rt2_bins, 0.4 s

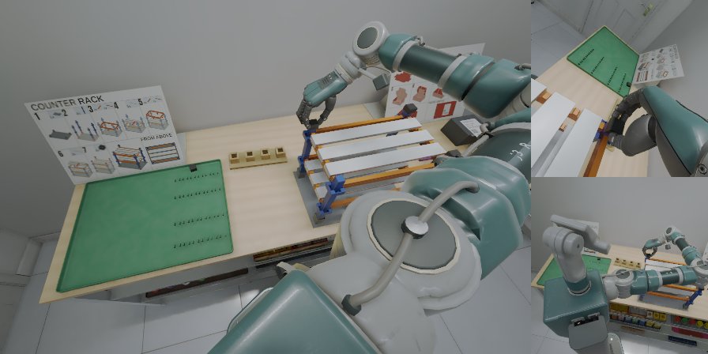R 365 -465 1141, 0 2 -100, 50 87 1, 21, tips 14 29 124, 24 64 125, 6 65 125, -10 42 56, -22 42 51. Base. Head -41 57. Camera 103 -52 1567, 41 -36 -84, -66 -76 0

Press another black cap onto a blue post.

0 126 129 119 128 128 128 242 130 134 124 127 125 126 128 126 126 128 128 128 128 128 128 128 128 128 128 128
